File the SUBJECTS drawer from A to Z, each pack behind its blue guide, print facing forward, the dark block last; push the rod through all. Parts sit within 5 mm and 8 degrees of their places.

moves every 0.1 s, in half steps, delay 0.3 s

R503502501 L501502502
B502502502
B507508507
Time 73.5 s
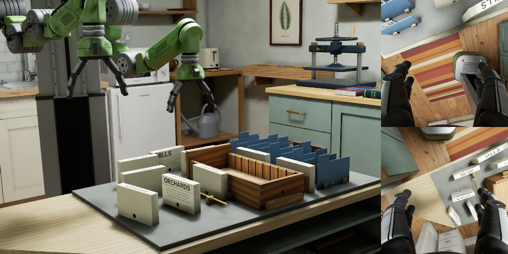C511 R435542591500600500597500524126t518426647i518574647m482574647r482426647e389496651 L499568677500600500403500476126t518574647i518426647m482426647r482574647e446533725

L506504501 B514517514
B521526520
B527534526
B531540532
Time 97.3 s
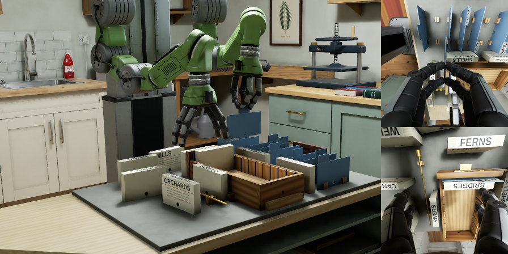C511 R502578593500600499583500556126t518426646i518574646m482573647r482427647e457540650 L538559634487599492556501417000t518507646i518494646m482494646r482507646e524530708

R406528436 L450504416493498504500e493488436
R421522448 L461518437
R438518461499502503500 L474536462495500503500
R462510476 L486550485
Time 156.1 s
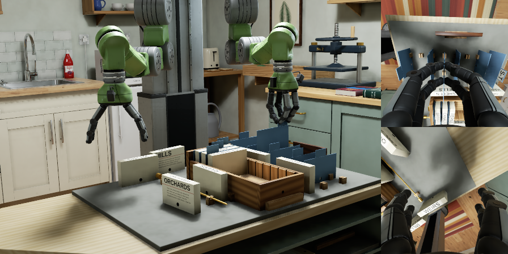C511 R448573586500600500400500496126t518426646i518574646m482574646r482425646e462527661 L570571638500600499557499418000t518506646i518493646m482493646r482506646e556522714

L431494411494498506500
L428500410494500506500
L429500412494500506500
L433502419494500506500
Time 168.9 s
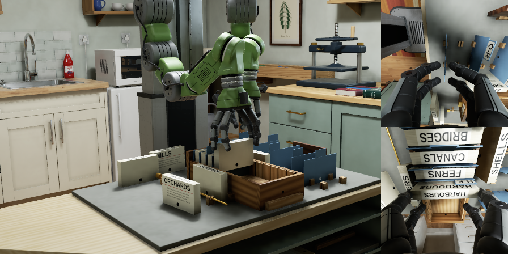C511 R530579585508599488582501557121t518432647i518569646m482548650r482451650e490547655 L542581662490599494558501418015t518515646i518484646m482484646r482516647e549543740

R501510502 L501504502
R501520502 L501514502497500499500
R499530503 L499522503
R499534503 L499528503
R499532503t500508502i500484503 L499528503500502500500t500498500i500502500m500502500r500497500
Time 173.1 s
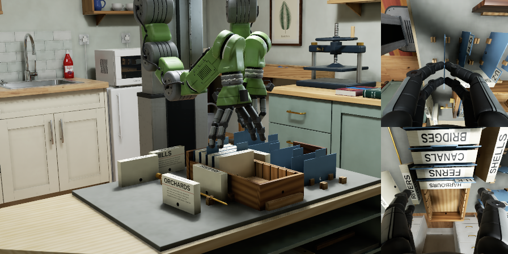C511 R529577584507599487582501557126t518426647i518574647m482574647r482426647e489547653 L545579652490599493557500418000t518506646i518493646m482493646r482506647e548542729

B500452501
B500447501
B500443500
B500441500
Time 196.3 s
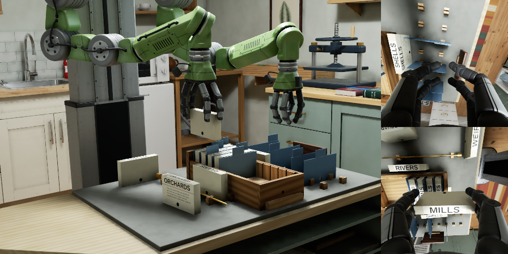C511 R507561604498600501436498577092t518442649i518550650m482568647r482432647e439516638 L574573640500600500575500566015t518516647i518485646m482484647r482515647e516526687

R575500435499398498500
R568498442498408497500e554462450
R558500450498420497500
R547500462498438497500
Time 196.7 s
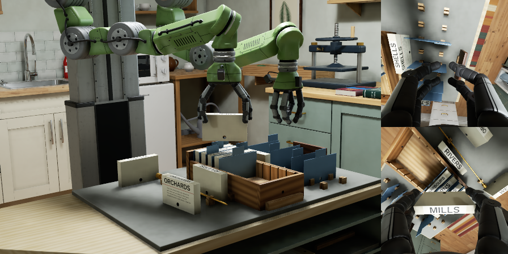C511 R523561589498600501400498505092t518442649i518550650m482568647r482432647e456508627 L574573640500600500575500566015t518516647i518485646m482484647r482515647e516525687

R535504473500454496500
R520526487499472498500
R511542495499484498500
R506554501499492498500
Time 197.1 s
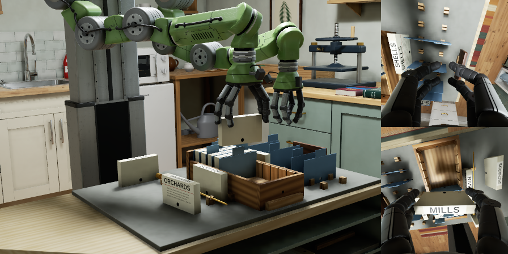C511 R534561578499600500412499453092t518442649i518550650m482568647r482432647e468498618 L574573639500600500575500566015t518516647i518485646m482484647r482515647e516526688

R502554503
R500540504
R500522504
R502510503
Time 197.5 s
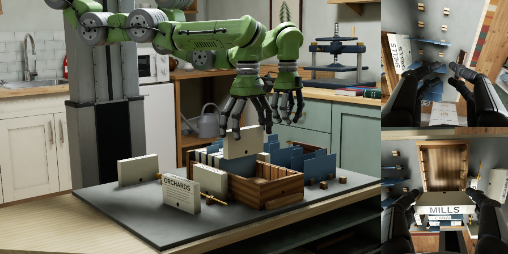C511 R536571577499600500418500443092t518442649i518550650m482568647r482432647e471499616 L574573640500600500575500566015t518516647i518485646m482484647r482515647e516526688

hold
hold
hold
hold
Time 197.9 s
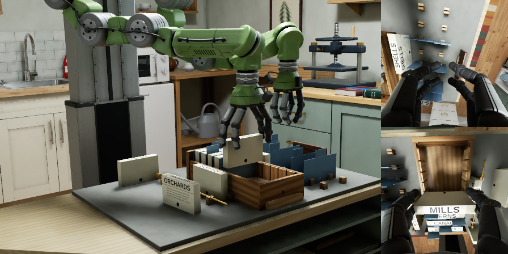C511 R536575577500600500418500443092t518442649i518550650m482568647r482432647e471502616 L574573640500600500575500566015t518516647i518485646m482484647r482515647e516526688

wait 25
R499500506
R496500509e484518501
R496504509499500498500e480526503
R495508510e480530503 Le495498496
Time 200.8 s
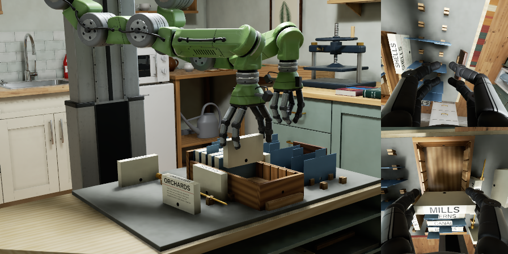C511 R535575577500600500418500443092t518442649i518550650m482568647r482432647e471502617 L574573640500600500575500566015t518516647i518485646m482484647r482515647e516526688

R498514508497500499500
R500520504
R502520503
R503514501
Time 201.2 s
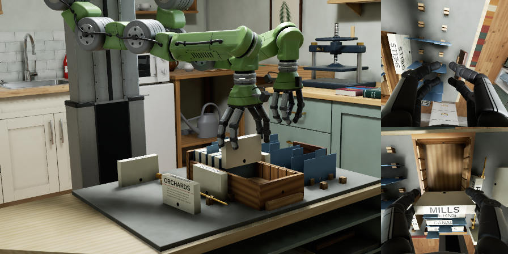C511 R534576579501600499418500443092t518442649i518550650m482568647r482432647e469506618 L574573640500600500575500566015t518516647i518485646m482484647r482515647e516526688

R502508503
hold
hold
R501500502
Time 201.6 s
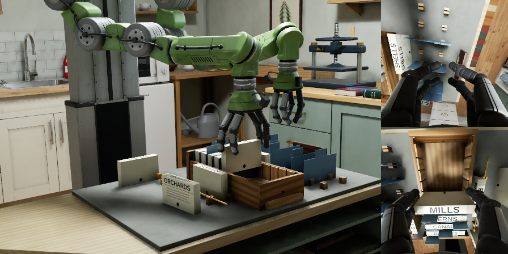C511 R535579579501600498418500443092t518442649i518550650m482568647r482432647e469508618 L574573640500600500575500566015t518516647i518485646m482484647r482515647e516526687

hold
hold
hold
hold
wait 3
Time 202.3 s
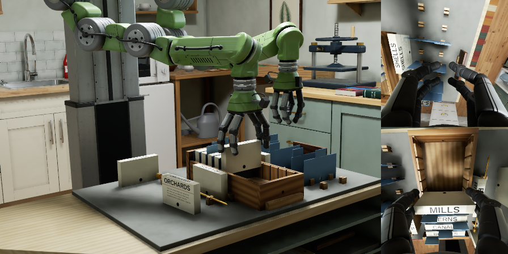C511 R534580579501600498418500443092t518442649i518550650m482568647r482432647e469509619 L574573640500600500575500566015t518516647i518485646m482484647r482515647e516526687

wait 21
R501504502 L501502497500494500500
R501510502 L502504487500484500500
R504522502 L501510467500464500500
R504530502 L501514445500442500500
R501534502 L501516422500420500500
R501532502m500484503 L501520406497404499500
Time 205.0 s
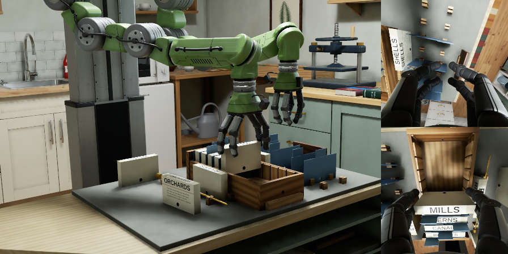C511 R534581579501600498418500443092t518442649i518550650m482568647r482432647e469509618 L574574637500600500569500572015t518516647i518485646m482484647r482515647e516526687

R501522502t500496500i500506500m500489503r500511503 L499520400497396499500
R501510502t500489499i500516499m500499502r500501502 L498520402497396499500
Rt500486498i500522497m500505500r500495500e493502493 L499516411497406499500e516478431
Rt500489498m500505500r500495500 L499514426497420499500
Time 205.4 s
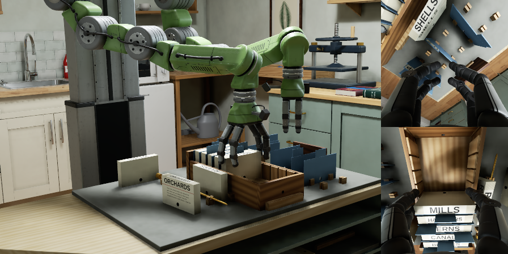C511 R534588579501600499418500443093t518442649i518551650m482568647r482432647e469511618 L574578619500600501514499599015t518516647i518485646m482484647r482515647e521528676

Ri500509497m500505499r500495499 L499510449497444499500
Rm500502499r500498499 L500506474497470499500
L500504493497486499500
R502500503m500499500r500501500 L500502500
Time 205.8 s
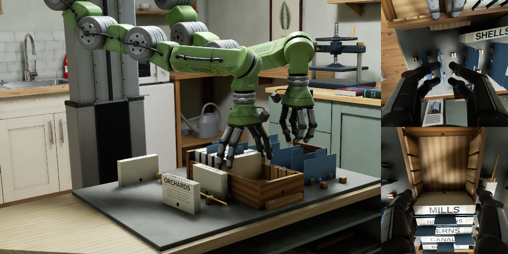C511 R534589579501600499418500443126t518427647i518572648m482574647r482426647e469511618 L574581600500600501451499587015t518516647i518485646m482484647r482515647e527524663

R502496503
R501490502
R496474500
R486458497500502500500
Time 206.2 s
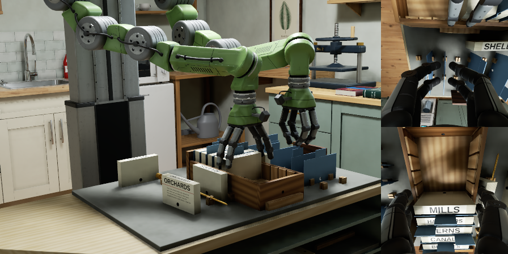C511 R534588579501600499418500443126t518426647i518574647m482574646r482426646e469511618 L574581598500600500442500582015t518516647i518485646m482484647r482515647e527523660

R467452492500508500500
R444456485501514502500
R414468475501522502500
R392484470501526502500
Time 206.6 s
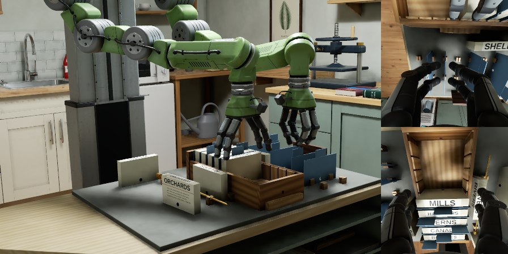C511 R532581578501600498417500444126t518426647i518574647m482574646r482426646e467511619 L574581598500600500442500582015t518516647i518485646m482484647r482515647e527523660

R376494466501530502500
R370496465501532502500
R370496465502532503500
R372496464502532503500
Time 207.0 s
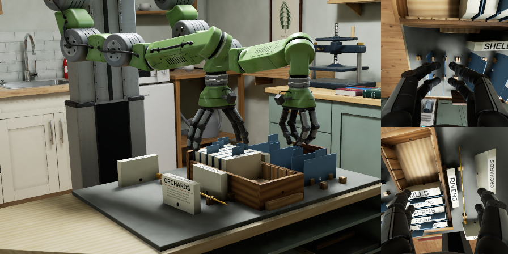C511 R512575572502600499409501459126t518426647i518574647m482574646r482426646e453515620 L574581598500600500443500582015t518516647i518485646m482484647r482515647e527523660

R380496466500530504500
R390496469500526504500
R413498476499520503500
R437500485501516502500
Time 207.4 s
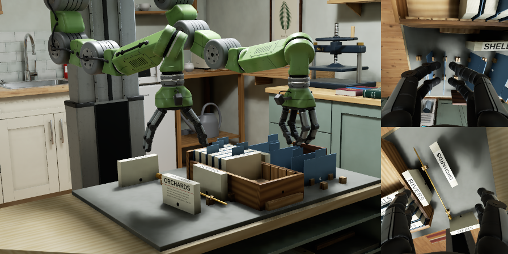C511 R484574564501600499402501481126t518426647i518574647m482574646r482426646e436520623 L574581598500600500443500582015t518516647i518485646m482484647r482515647e527523660

R464502492501510502500
R485500498
hold
hold
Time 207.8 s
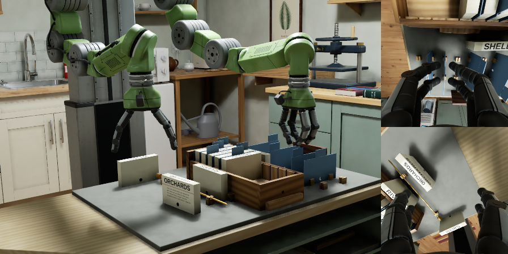C511 R467573559501600500400501496126t518426647i518574647m482574646r482426646e426521624 L574581598500600500443500582015t518516647i518485646m482484647r482515647e527523660

hold
hold
hold
L499500503
hold
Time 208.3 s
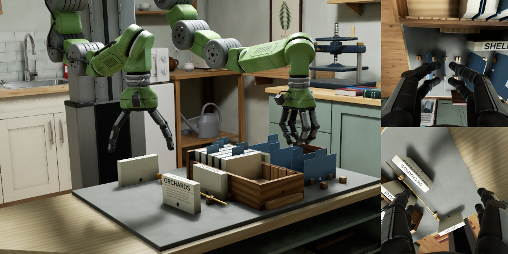C511 R466573559500600500400500496126t518426647i518574647m482574646r482426646e426521624 L574581598500600500442500582015t518516647i518485646m482484647r482515647e527523660

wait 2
R506504501500506500500
R515508498501514502500 L499504503
R535516495504532500500 L499514503500502500500
R555526490508550498500 L499524503
R569534486510564496500 L501528502
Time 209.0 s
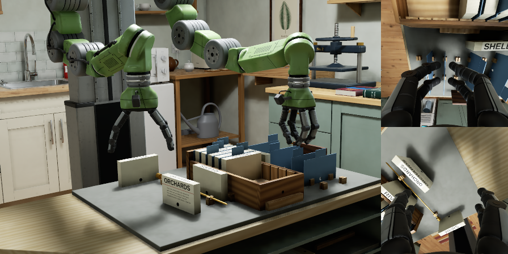C511 R467573559500600500400500498126t518426647i518574647m482574646r482426646e426521624 L574581598500600500443500582015t518516647i518485646m482484647r482515647e527523660

R577536483510570496500 L502530503t500497500i500502500m500503500r500497500
R576536486509572495500 L502520503t500495500i500504500m500505500r500495500
R570534487507568493500 L499510503t500495500i500504500m500505500r500495500
R551524492505550492500 Lt500495500i500505500m500505500r500495500
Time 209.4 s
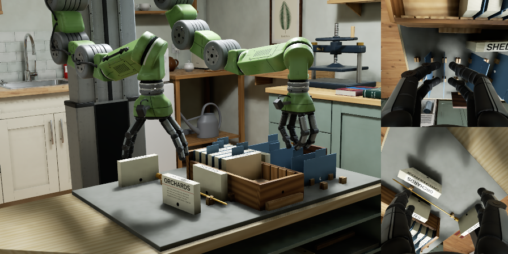C511 R477578556502600505405500532126t518426647i518574647m482574646r482426646e433523617 L574585598500600500443500582015t518516647i518485646m482484647r482515647e527524660

R533516496501532494500 Lt500495500i500505500m500505500r500495500
R516508499501516497500 L500500504t500495500i500505500m500505500r500495500
R506502501499506498500 Lt500496500i500505500m500505500r500495500
Lt500498499i500503499m500503499r500497499
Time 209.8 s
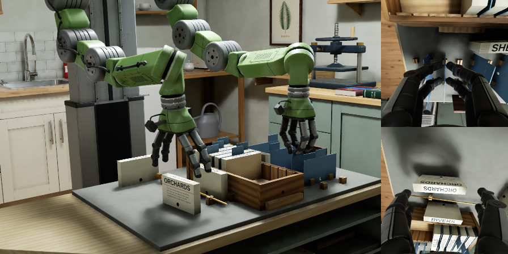C511 R492585553508599510430499571126t518426647i518574647m482574646r482426646e441524610 L574588598500600500443500582005t518510647i518489646m482489647r482510647e527525660

Lt500495497i500507496m500508496r500493496
Lt500492495i500512493m500513493r500488493
L501500502t500491495i500513493m500513493r500487493
L501494502t500492496i500512495
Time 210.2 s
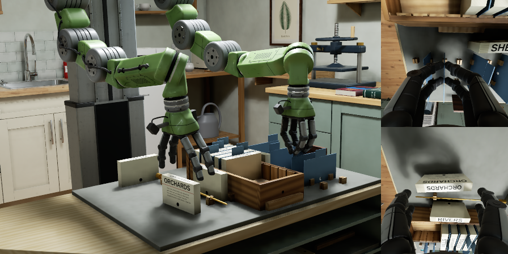C511 R494586552510599509435500576126t518426647i518574647m482574646r482426646e442525609 L574588598500600500443500582000t518507647i518492647m482492648r482507647e527525660

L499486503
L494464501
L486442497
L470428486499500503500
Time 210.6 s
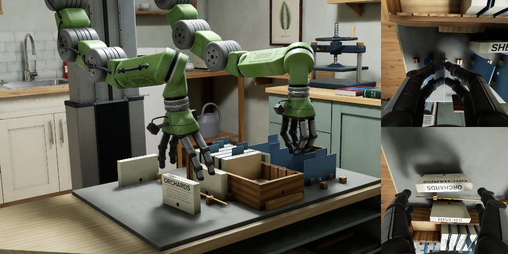C511 R494586552510599509435500576126t518426647i518574647m482574646r482426646e441525609 L574587598500600500443500582000t518506646i518493646m482493646r482506646e527524660

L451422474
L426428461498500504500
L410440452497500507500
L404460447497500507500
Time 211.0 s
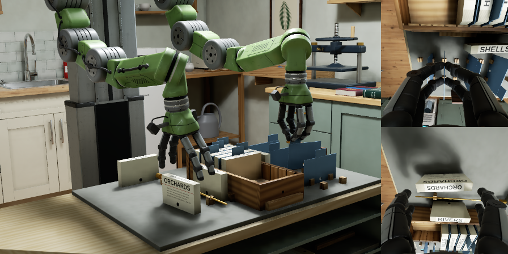C511 R494586552510599509435500576126t518426647i518574647m482574646r482426646e441525609 L570576596500600499443501582000t518506646i518493646m482493646r482506646e526522660

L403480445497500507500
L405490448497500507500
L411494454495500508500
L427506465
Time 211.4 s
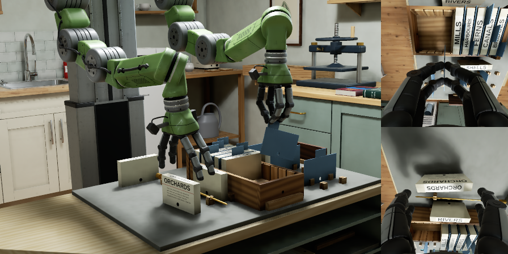C511 R494586552510599509435500576126t518426647i518574647m482574646r482426646e441525609 L552563585497600497443501582000t518506646i518493646m482495645r482505645e519518655

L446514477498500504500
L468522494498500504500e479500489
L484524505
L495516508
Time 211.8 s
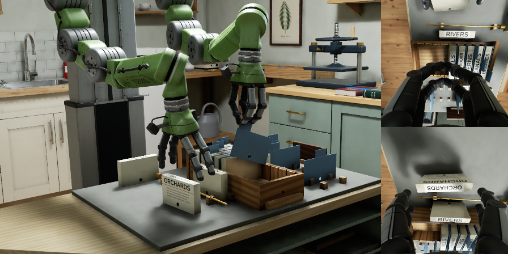C511 R494586552510599509435500576126t518426647i518574647m482574646r482426646e442525609 L532562574493600495443500582000t518506646i518493646m482495645r482504645e511519649

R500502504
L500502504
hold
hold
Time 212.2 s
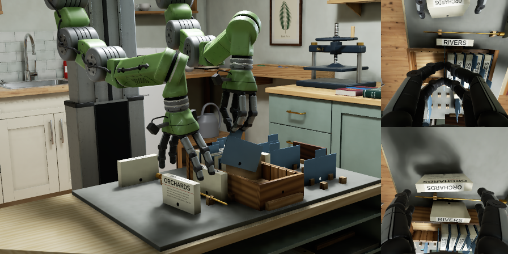C511 R494586553510599509435500576126t518426647i518574647m482574646r482426646e442524609 L528566573492599494443500582000t518506646i518493646m482495645r482505645e510520650

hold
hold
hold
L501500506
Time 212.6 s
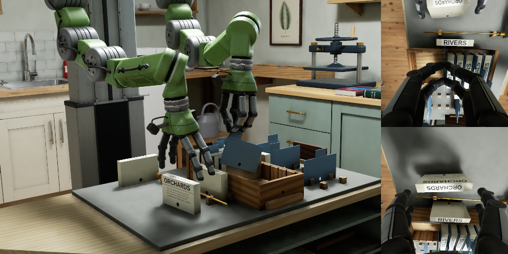C511 R494586552510599509435500576126t518426647i518574647m482574646r482426646e441524609 L528566573491599494443500582000t518506646i518493646m482495645r482504645e510520650

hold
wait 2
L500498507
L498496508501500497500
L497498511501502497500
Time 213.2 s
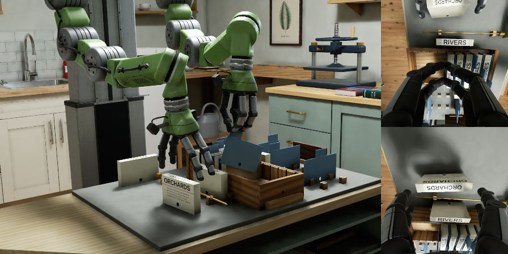C511 R494586553510599509435500576126t518426647i518574647m482574646r482426646e441524609 L528566574491599494443500582000t518506646i518493646m482495645r482504645e510520650

L497502511501502497500
L498508508
L500514504
L503514505
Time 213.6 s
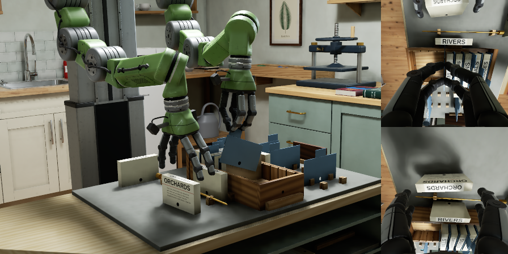C511 R494586553510599509435500576126t518426647i518574647m482574646r482426646e441524609 L528566575493600495444501583000t518506646i518493646m482495645r482505645e509521651

L504510507
L498510504501500494500
L493512500505500490500
L489514497507500489500
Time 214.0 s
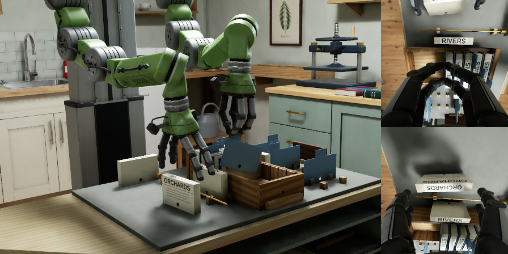C511 R494586553510599509435500576126t518426647i518574647m482574646r482426646e441524609 L528568575493600495444500583000t518506646i518493646m482495645r482504645e509522651

L489514497507500489500
L492510498i500513494
hold
hold
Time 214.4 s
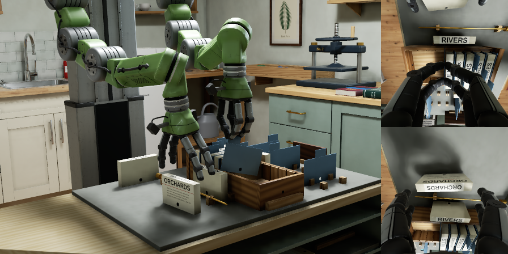C511 R494586553510599509435500576126t518426647i518574647m482574646r482426646e441524609 L527571574500600499444501583000t518506646i518493646m482495645r482504645e507522650

hold
hold
hold
hold
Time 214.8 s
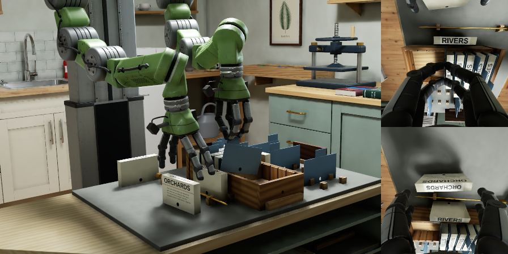C511 R494586553510599509435500576126t518426647i518574647m482574646r482426646e442524609 L526571574502600500444502583000t518506646i518493646m482495645r482504645e506521649

L496508505
L498506504
L499502506503500501500
L499492506
L500482504
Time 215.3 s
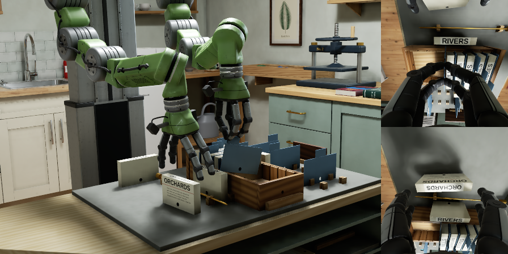C511 R494586553510599509435500576126t518426647i518574647m482574646r482426646e442524609 L526571573502600500444502583000t518506646i518493646m482495645r482504645e506521649

L500478504
L500480504
L501488506
hold
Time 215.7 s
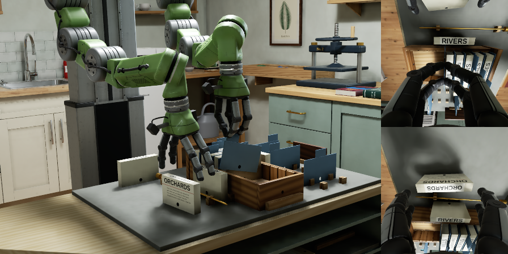C511 R494586552510599509435500576126t518426647i518574647m482574646r482426646e442524609 L526568573502600501444500583000t518506646i518493646m482495645r482505645e506520648

hold
hold
L501498506499500498500
L505496509501500497500
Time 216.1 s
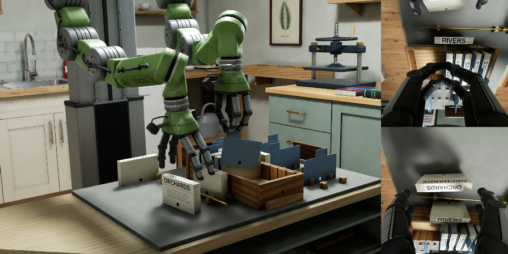C511 R494586553510599509435500576126t518426647i518574647m482574646r482426646e441524609 L526566573502600501444500583000t518506646i518493646m482495645r482504645e506518648

L507494512501500497500
L510494513500500496500
L506502510501500497500
L503510505
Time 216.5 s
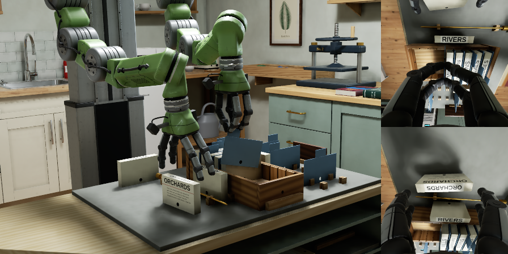C511 R494586552510599509435500576126t518426647i518574647m482574646r482426646e441524609 L527565574504600501444501583000t518506646i518493646m482495645r482505645e506518648

L503514505
L501514506
L501512506501500497500
L500508504502500496500
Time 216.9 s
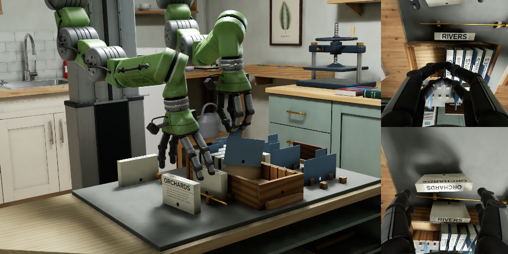C511 R494586553510599509435500576126t518426647i518574647m482574646r482426646e442524609 L528566575505600502444501583000t518506646i518493646m482495645r482504645e506519649

L493512500505500492500
L488516496507500489500
L489514497507500489500
L493508500505500492500
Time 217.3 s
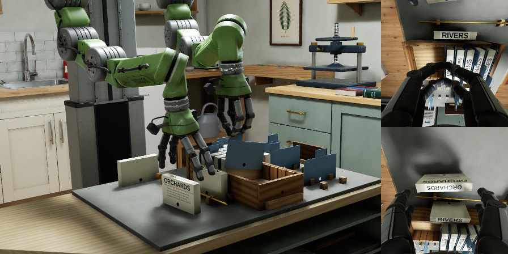C511 R494586553510599509435500576126t518426647i518574647m482574646r482426646e441524609 L528569575507600503444501583000t518506646i518493646m482495645r482504645e506520649

hold
hold
hold
hold
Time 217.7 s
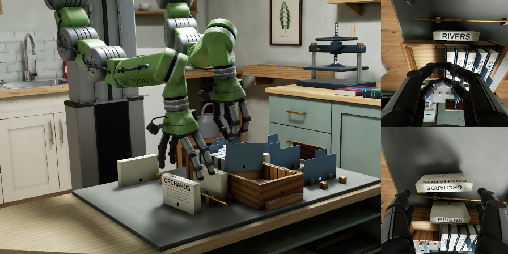C511 R494586553510599509435500576126t518426647i518574647m482574646r482426646e442524609 L526570573514599507444502583000t518506646i518493646m482495645r482504645e503518646

hold
L499506506
L498506504
L499504506
L499500506
